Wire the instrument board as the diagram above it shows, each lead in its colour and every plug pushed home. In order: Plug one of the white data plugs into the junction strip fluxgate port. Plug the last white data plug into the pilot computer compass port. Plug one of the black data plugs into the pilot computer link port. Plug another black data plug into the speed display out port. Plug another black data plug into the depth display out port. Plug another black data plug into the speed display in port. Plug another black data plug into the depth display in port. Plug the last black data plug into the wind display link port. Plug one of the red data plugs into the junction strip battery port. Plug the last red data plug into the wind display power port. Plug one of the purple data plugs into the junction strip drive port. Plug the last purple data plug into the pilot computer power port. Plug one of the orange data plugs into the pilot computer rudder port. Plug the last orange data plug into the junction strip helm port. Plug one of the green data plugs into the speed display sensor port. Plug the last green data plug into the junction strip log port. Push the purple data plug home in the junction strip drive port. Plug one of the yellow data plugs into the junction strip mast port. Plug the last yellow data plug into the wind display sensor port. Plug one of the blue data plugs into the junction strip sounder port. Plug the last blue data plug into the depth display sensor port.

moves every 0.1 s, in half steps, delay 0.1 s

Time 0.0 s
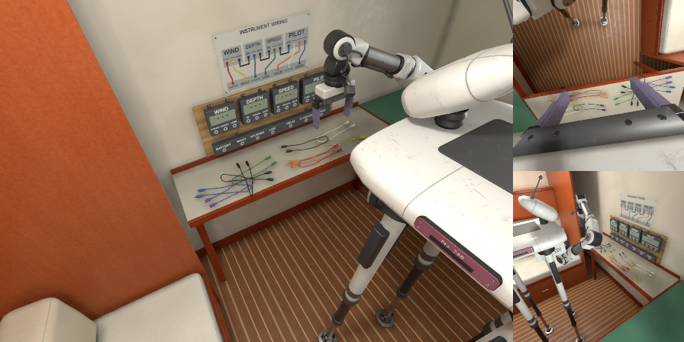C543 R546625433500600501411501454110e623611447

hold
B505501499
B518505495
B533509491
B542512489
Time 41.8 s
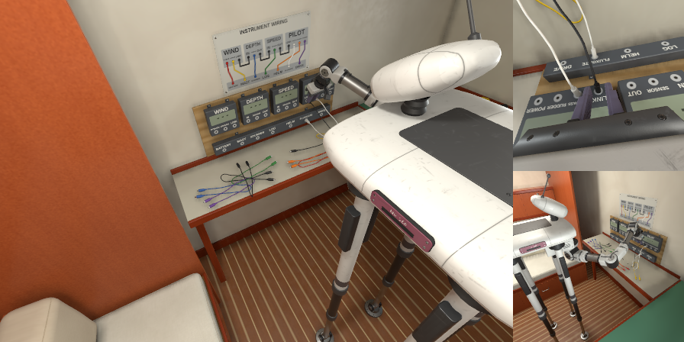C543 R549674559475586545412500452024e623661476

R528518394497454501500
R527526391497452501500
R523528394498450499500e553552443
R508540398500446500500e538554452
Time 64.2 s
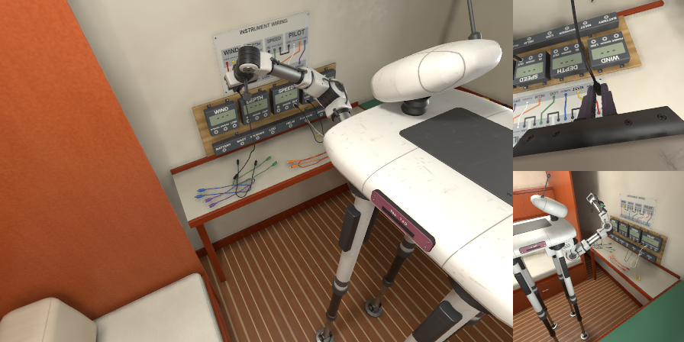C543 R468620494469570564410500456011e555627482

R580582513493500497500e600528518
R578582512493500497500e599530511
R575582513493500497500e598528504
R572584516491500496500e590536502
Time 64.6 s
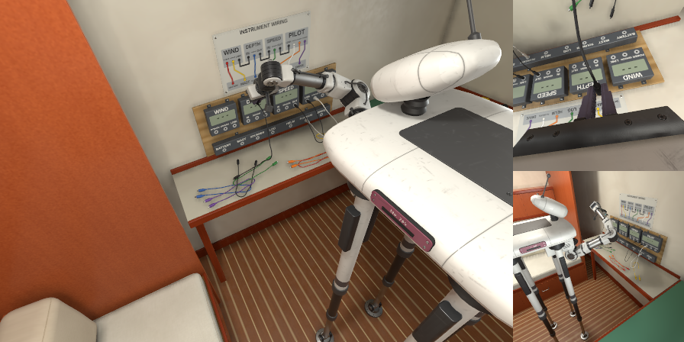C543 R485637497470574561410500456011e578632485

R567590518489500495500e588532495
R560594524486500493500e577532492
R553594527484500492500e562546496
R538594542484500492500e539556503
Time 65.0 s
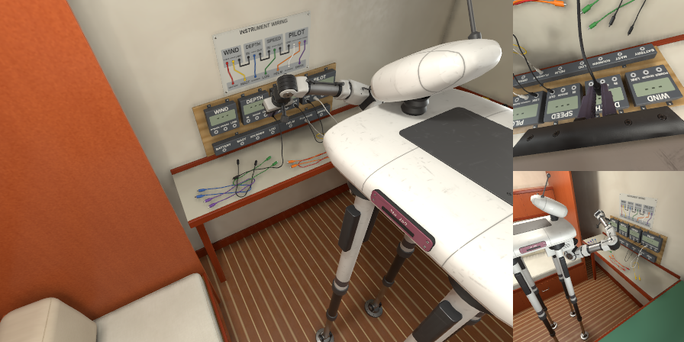C543 R499657501473580554410500456011e597639484

R521590559486500491500
R499576572490500493500
R483562583493500497500
R474546585496500498500e470522512
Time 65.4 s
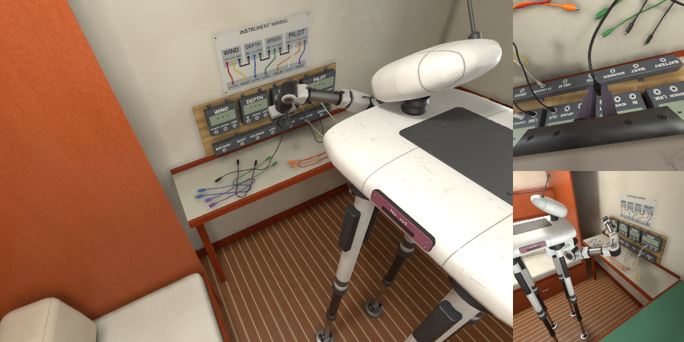C543 R502674514477586546410500456011e602650486

R469532580e468514512
R470516568e469506510
R475508554
R486500531
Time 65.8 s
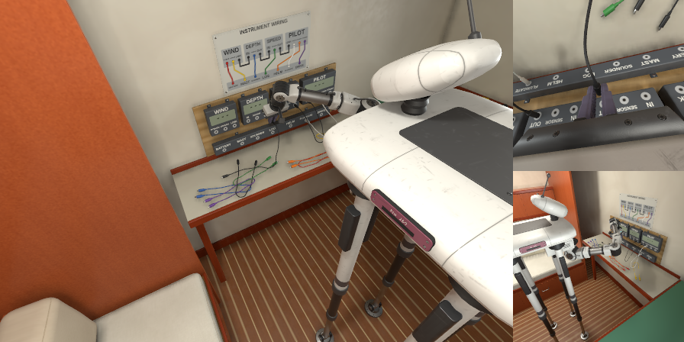C543 R496680530478587545410500456011e595654488

R493498510500500500500
hold
hold
R500500500
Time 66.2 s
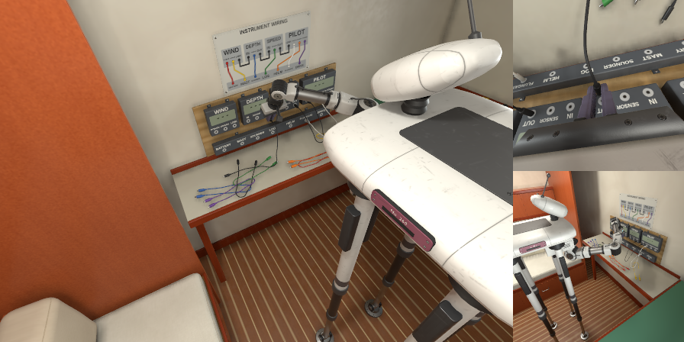C543 R495680533478587545410500456011e593654489

hold
hold
R500498500
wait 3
R493498510
R489496519502502501500
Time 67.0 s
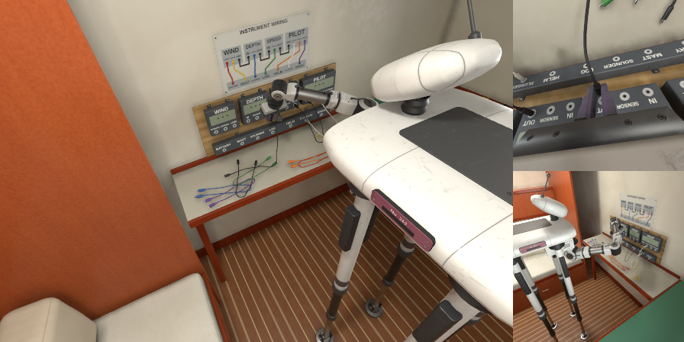C543 R495680533478587545410500456011e593654489

R487498523
R490500522502500501500
R492500521
R492502518
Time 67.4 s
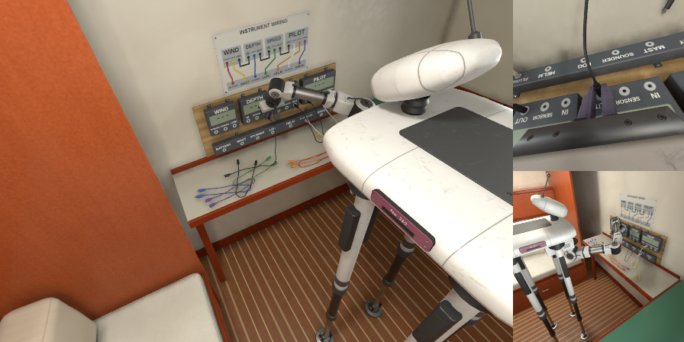C543 R492680537478586546410500457011e590654490

R491502515
R490502517
R489504519
R489506519e491494500
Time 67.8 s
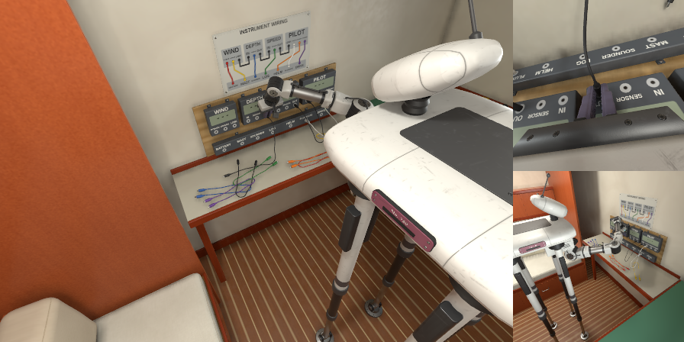C543 R491680540478587545410500457011e587655490

R489506519e496498500
hold
hold
hold
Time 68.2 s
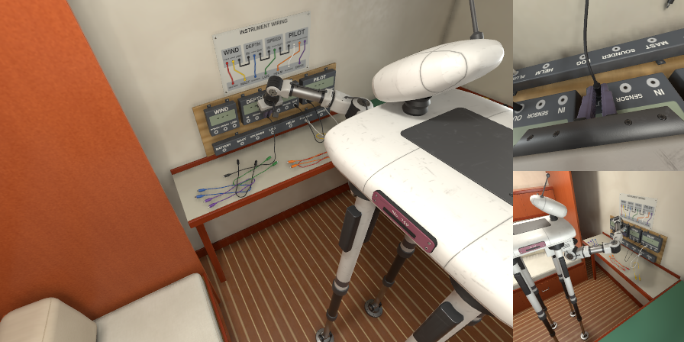C543 R491680540479587544410500457011e587654490

R491504514
R493502510
R496502505
R497500501503500504514
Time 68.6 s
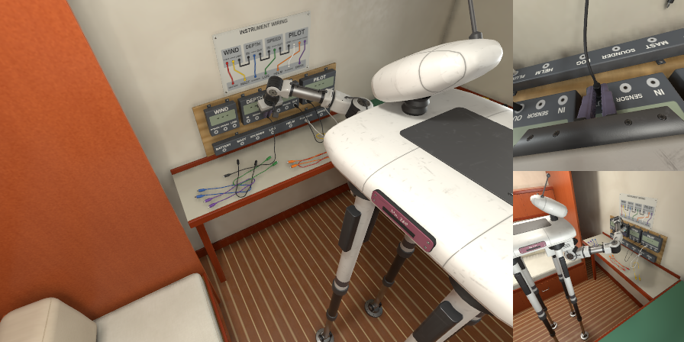C543 R491680540479587545410500457011e587654490

hold
hold
hold
hold
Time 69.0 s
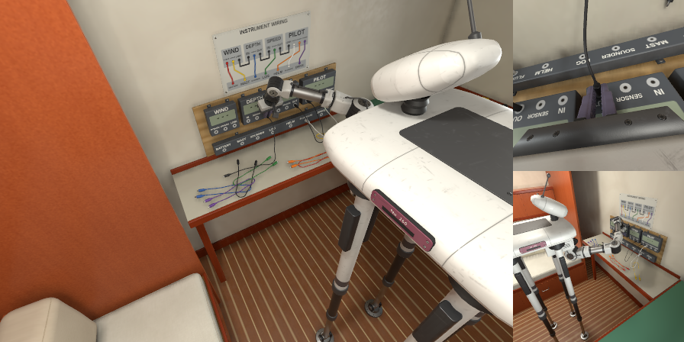C543 R491680540478586545410500457015e587654490

hold
R502496496
R505480485500498500500
R509464467500492500500
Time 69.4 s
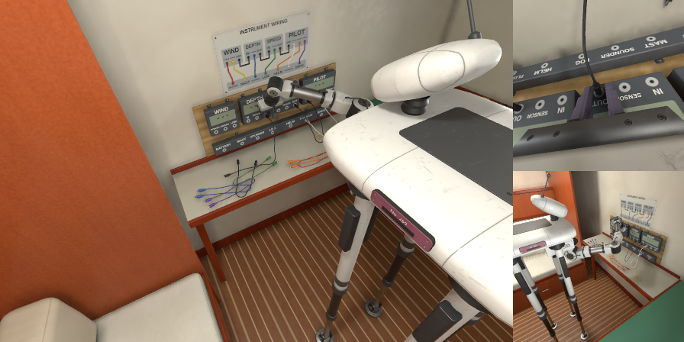C543 R491679539478586546410499457025e588654490

R504474435498476499500e525490494
R494498409496460498500e534506494
R484520393495446496500
R477532390494440495500
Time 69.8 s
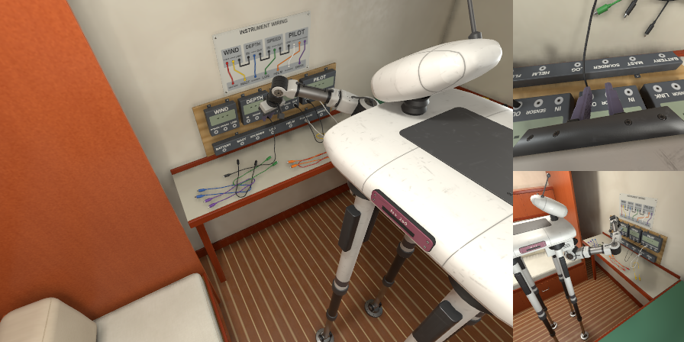C543 R491676524470587539421500439025e593653489

R458544396494436495500
R439550409494436493500e469534510
R422556426496438494500e446528512
R414556442496440494500e428532513
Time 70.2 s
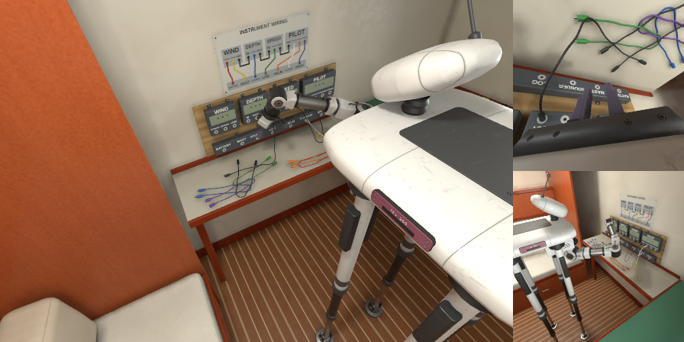C543 R481685504460590520456500410025e591660490

R410556451496442494500e418528510
R409556453498444495500
R408556455501442494500
R409556458501442494500
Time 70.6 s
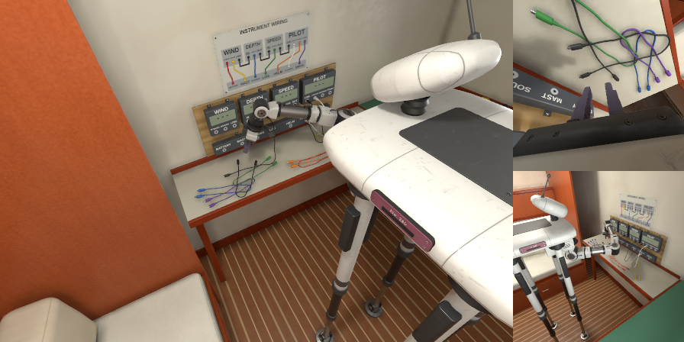C543 R461697494460592501497500400025e575666492

R414558462501446494500e406518489
R425562467502454496500
R447558477503470499500
R467550487502486501500
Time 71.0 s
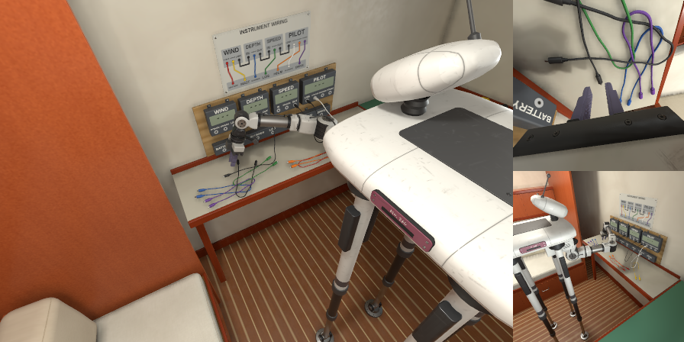C543 R444709486466593487534500406025e554671490

R485530495
R496510500500500500500
hold
hold
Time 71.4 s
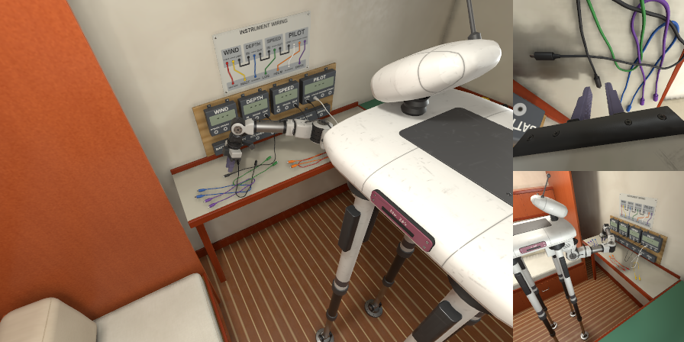C543 R441715485467593487537500407025e550675488

R500500500504500497500
R498502499504498495500
R496502498505496494500
R496502498507496494500
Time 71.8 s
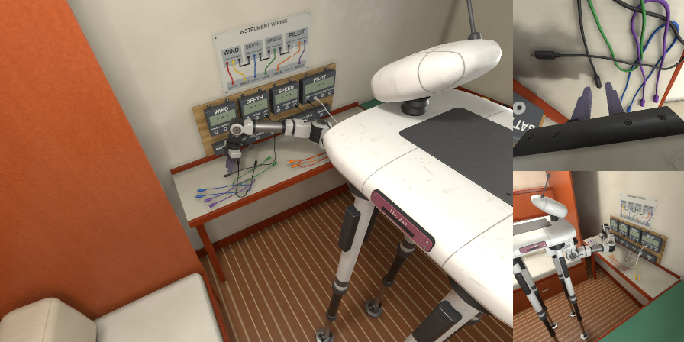C543 R441715485469594488538501407025e549674488

R496502498507496494500
R496502498507496494500
R496502500505496494500
R496502498505496494500
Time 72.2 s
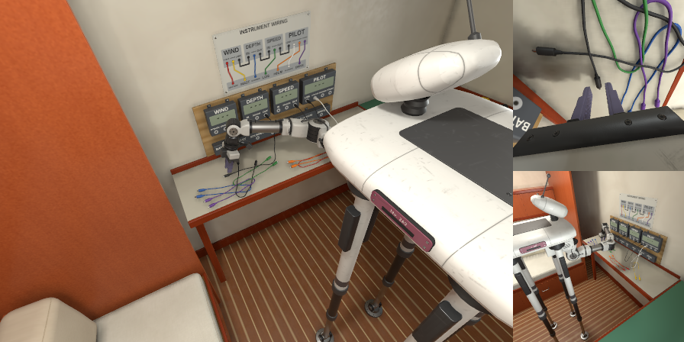C543 R440715485473596492541504409025e546672488

R496502498507496494500
R498502499507496494500
R498502499507496494500
R496502498507494494500
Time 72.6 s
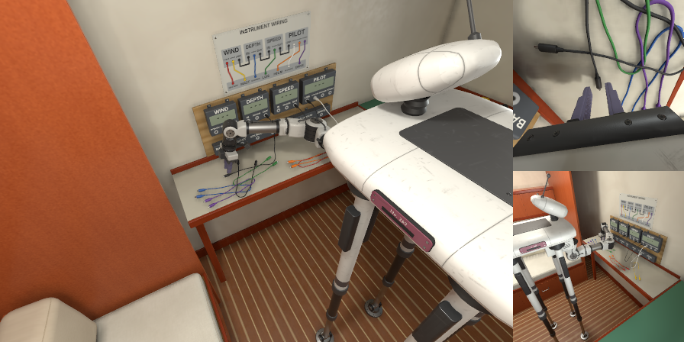C543 R439716484478597496544506410025e543670487

R495506497507494494500e485484495
R494512499507496494500
R494524499504498495500
R494534499
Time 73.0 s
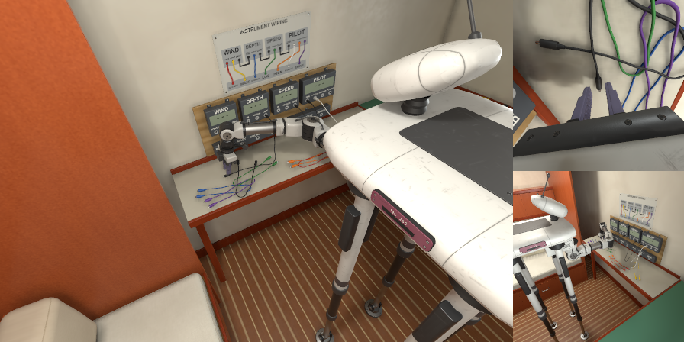C543 R438718484482598500547509412025e539668486

R494536499
R496528500
R498516499
hold
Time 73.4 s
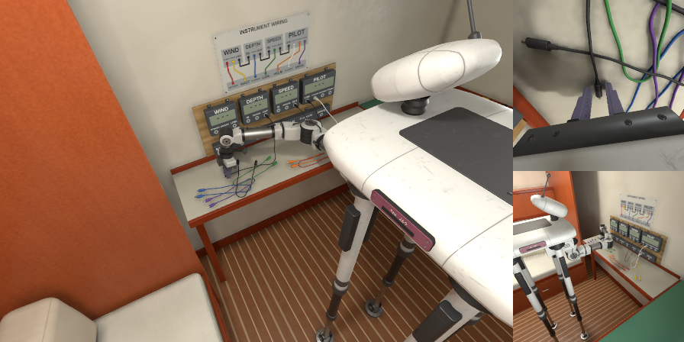C543 R437724484482598500547508412025e538671485

hold
R500502500500500500475
hold
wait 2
R499500502
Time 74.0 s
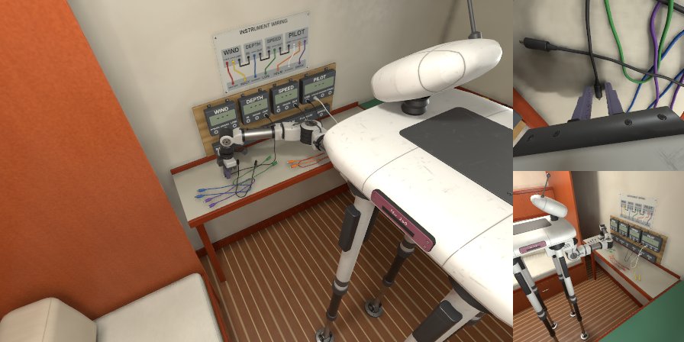C543 R437725484482598500547508412017e538672485

hold
hold
hold
hold
R500478500
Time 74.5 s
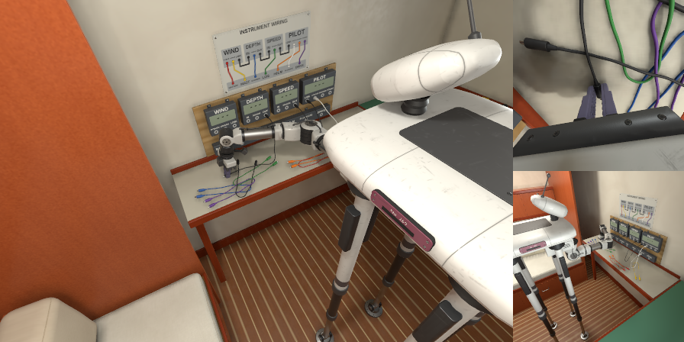C543 R437725484482598500547508412011e538672485

R500452500
R507432503500504500500e503464504
R519428507500510500500e514460509
R543428516498526499500
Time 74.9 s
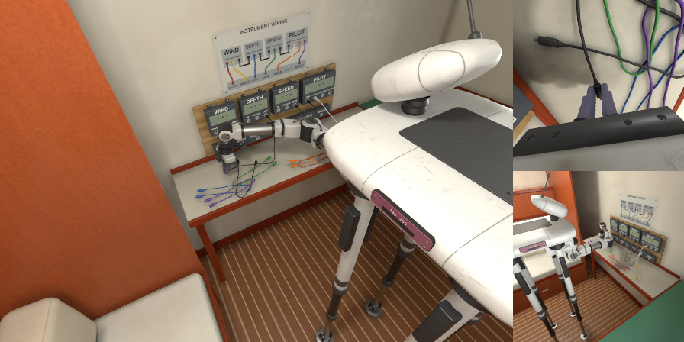C543 R438716484482598500546509412011e538668485

R568434525498540499500
R582440532498548499500e574468521
R586444534496550498500e576466518
R587444536496548498500e575468513
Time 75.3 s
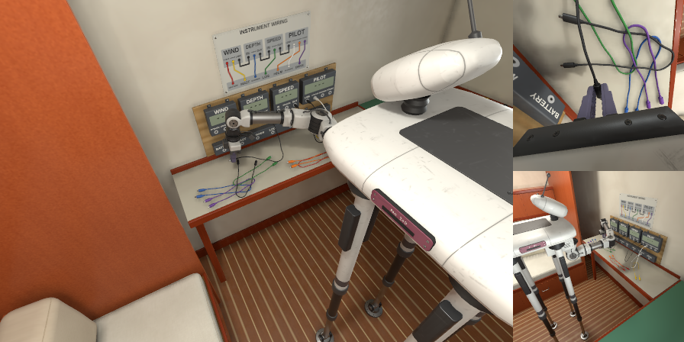C543 R450702489483598504522508403011e549660489

R587446541496548498500e577472510
R587448541496548500500e574474506
R586448543497548501500e572476503
R586450543498546499500e572474498
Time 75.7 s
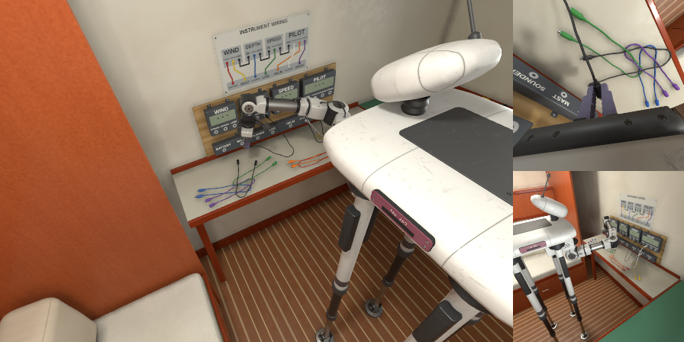C543 R467692496485599507491506401011e566654491

R587450545498546499500e569474495
R587452545497546501500e568476492
R587456550497548501500e564478490
R586468558497550501500e561482489
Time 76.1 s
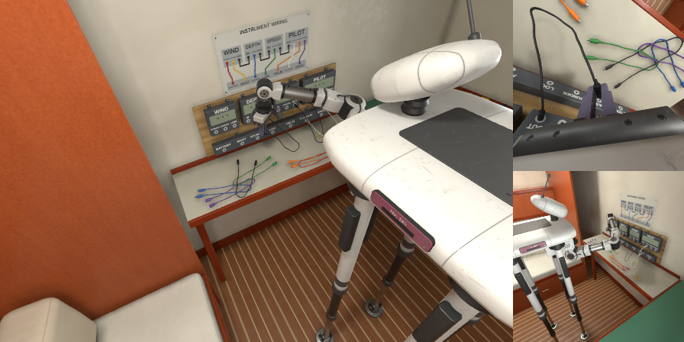C543 R487680506487599511454503411011e581649490

R583484568497552501500e556492489
R577502576497552501500e546500491
R569516579497550501500e537504493
R552524582500544500500
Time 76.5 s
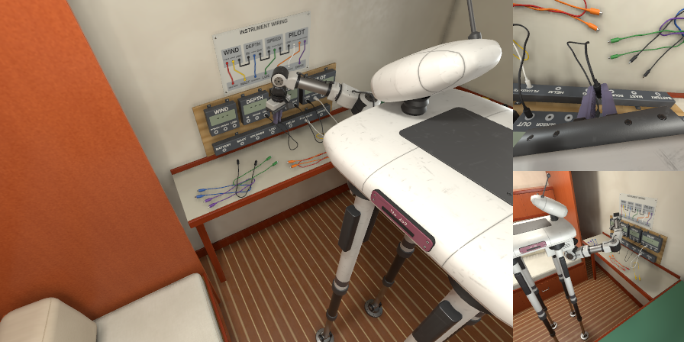C543 R505676520490599513424501435011e593647488

R534522582500534500500
R509516570500520500500
R491510551
R489504528502502501500
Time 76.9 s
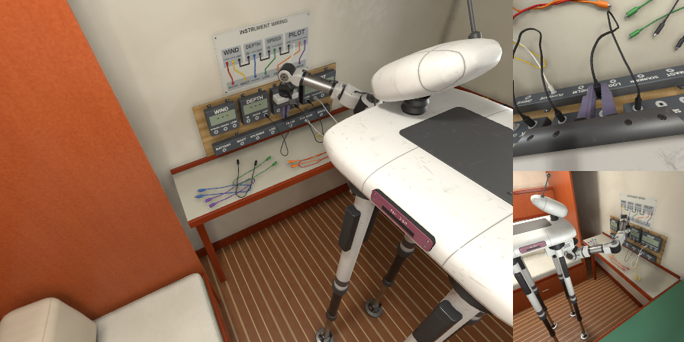C543 R513680536493599513410500456011e593649488

hold
R499498502
hold
hold
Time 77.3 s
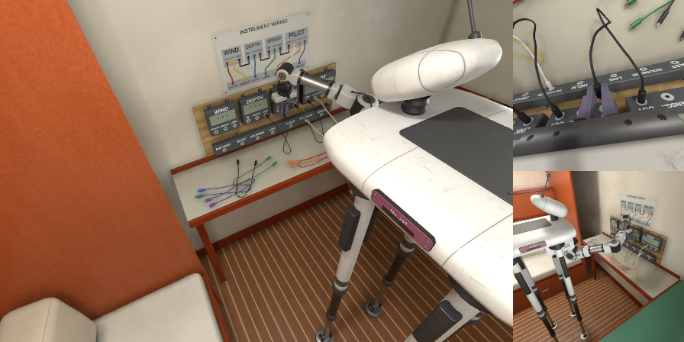C543 R512681540493599514410500457011e591649489

hold
R498500504504500502500
R494500508507500503500
R493500510511500505500
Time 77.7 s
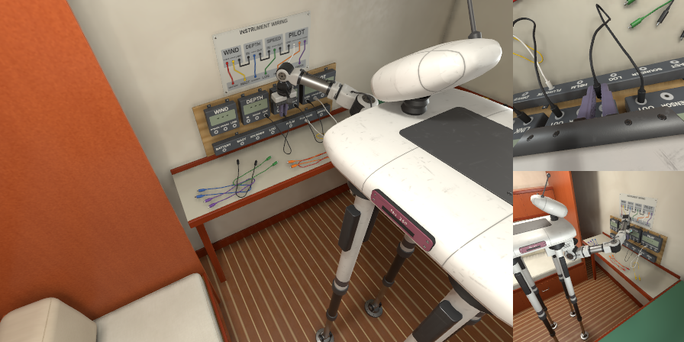C543 R511680540492599515410500457011e591649489

R493500510511500505500
R493500514509500504500e505496498
R490500517505500503500
R492500516505500503500
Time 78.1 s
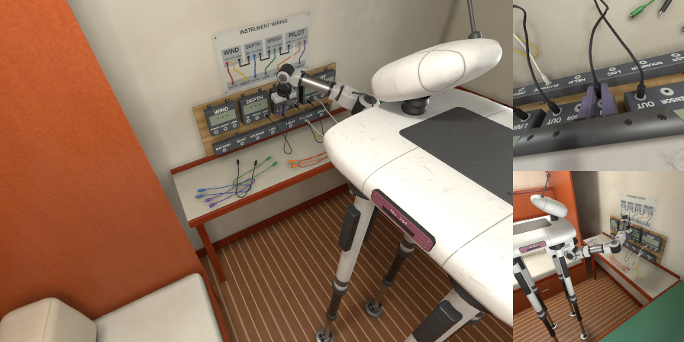C543 R510681543489597522410500457011e592649488

R494500513505500503500
R498500510509500504500
R496496505513500506500
R496494503514500509500
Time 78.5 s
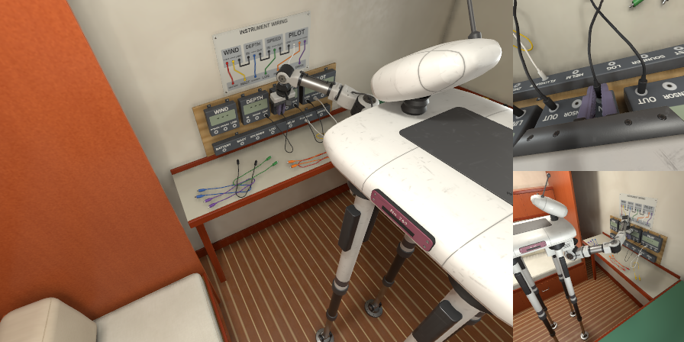C543 R509681546487596526410500457011e592650488

R496492505514500509500
R494492508511500505500
R491492515507498503500
R488494521
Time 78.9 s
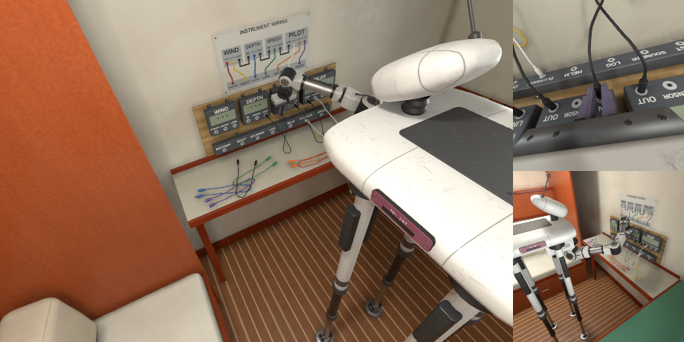C543 R508681546484593533410500457011e595651488

R486498525
R486498525
hold
hold
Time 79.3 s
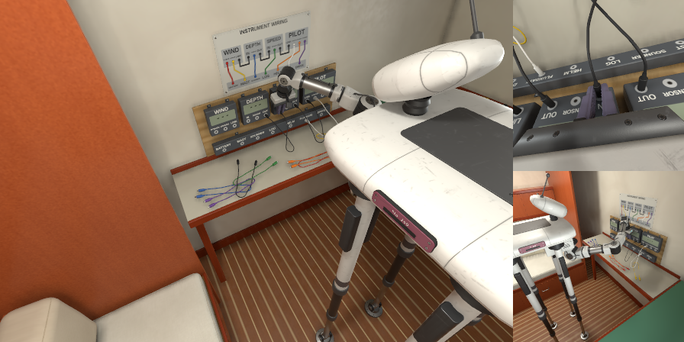C543 R508681547484593532410500456012e594651488

hold
hold
R489502519
R488502521
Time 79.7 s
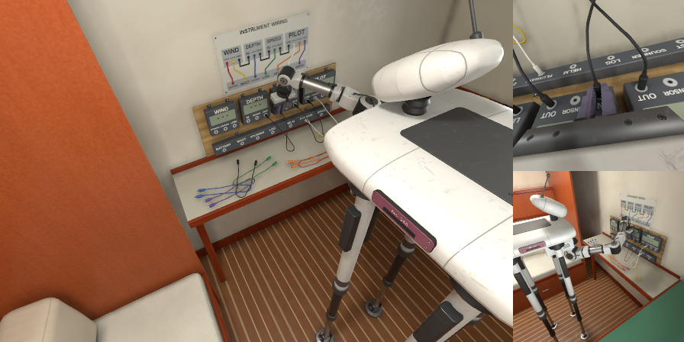C543 R508681548484593532410500456011e593651488

R487502523
hold
hold
R491502515
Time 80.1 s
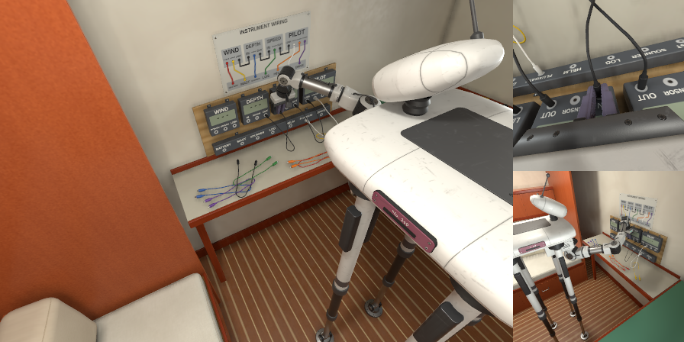C543 R508681548484593532410500457011e593651488

R493502510
R497500505e511496496
R499500502505500503513
R500500500505500503500
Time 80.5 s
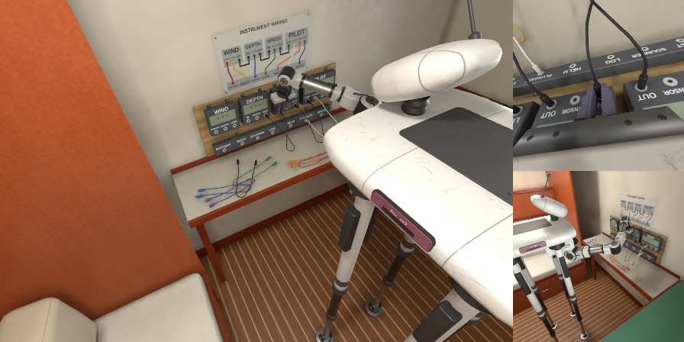C543 R508681548484593533410500457011e594651488

hold
hold
R499496497
R501478487
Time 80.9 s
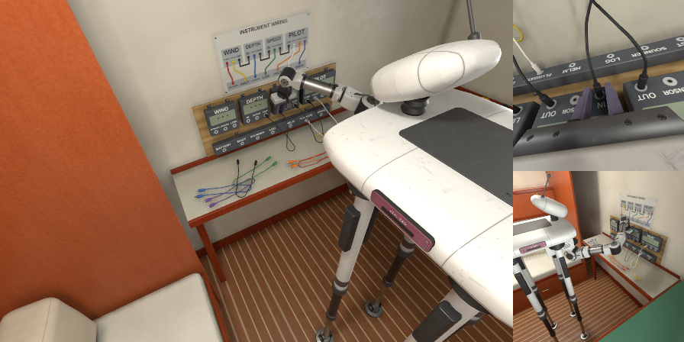C543 R508680548483592535410500457024e595651488

R505460471502502501500
R501458441502506501500
R492472414502508501500e520476490
R481488398504510502500e515480492
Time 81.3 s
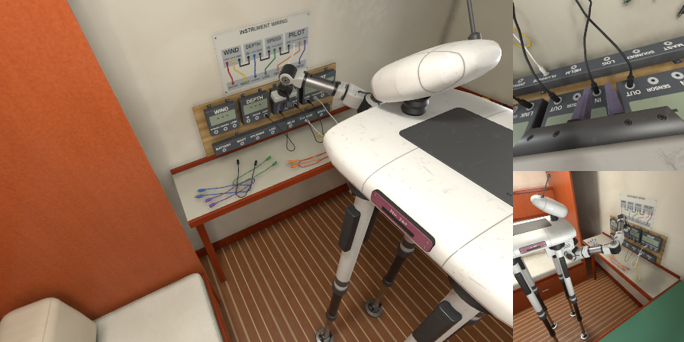C543 R508674539483592536409500459024e597648487

R473502392504512502500e502486496
R461520400502512501500e483492503
R445534410502512501500e460494510
R432550428504512502500e440498514
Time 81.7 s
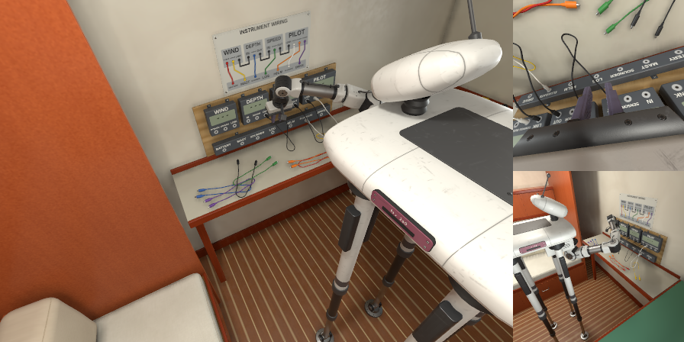C543 R501675517486590540406500467024e598644486

R423560442504512502500e426504516
R420564454504512500500
R418566457504510500500
R415566460504510502500
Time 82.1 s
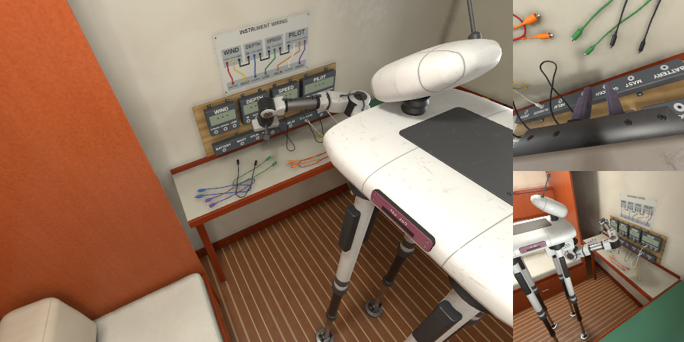C543 R485688505489589545403500476024e583645489

R413564464504510502500e397522503
R409560473504512502500e396516496
R406556480504512500500
R409556491504510500500
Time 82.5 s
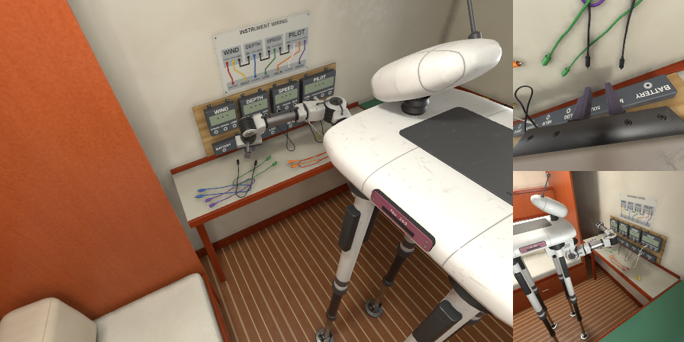C543 R466701499492588548401500484024e562650490

R418556501504508502500
R445554514502506501500
R473550520e472526494
R492530516e494512499
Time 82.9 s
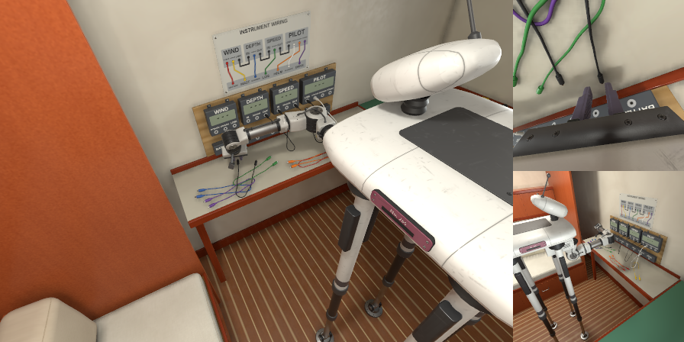C543 R451713500496587549401501490024e543657487

Re500500500
hold
hold
R499500502
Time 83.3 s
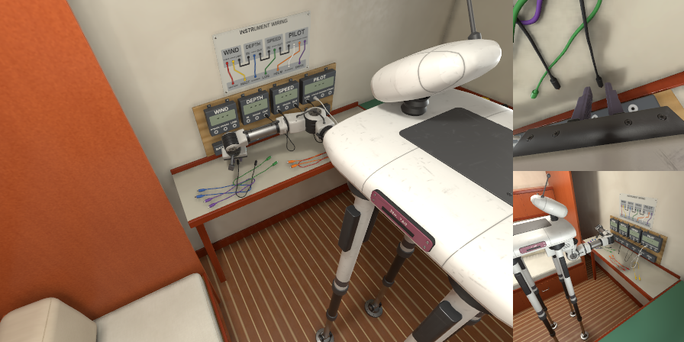C543 R451715501495587550401500490024e542658486

hold
R499508506
R496520518502498501500
R496530527
R497532525500498500500
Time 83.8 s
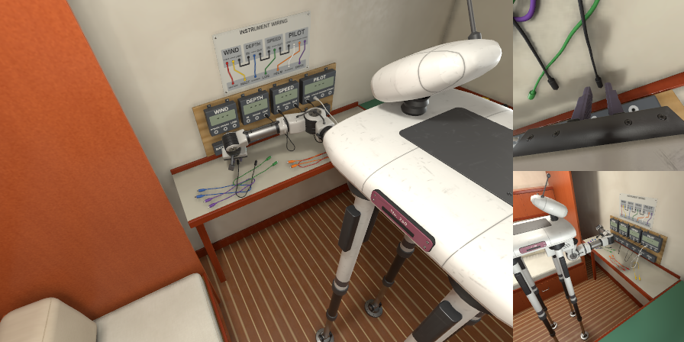C543 R450717503495587550401500489024e542659487

R497530521
R498526514
R498518508
hold
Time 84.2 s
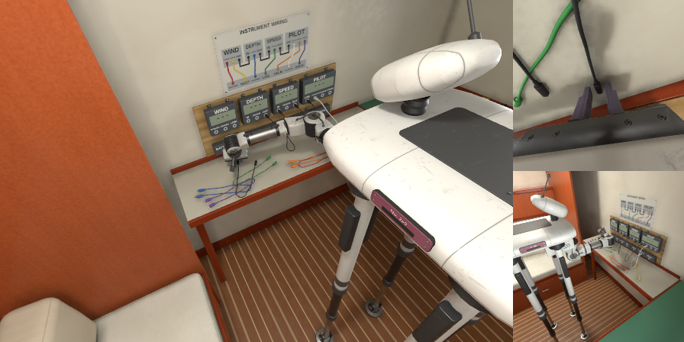C543 R449724508494587550401500488024e542663487

R500504500
R500504500500500500475
hold
hold
hold
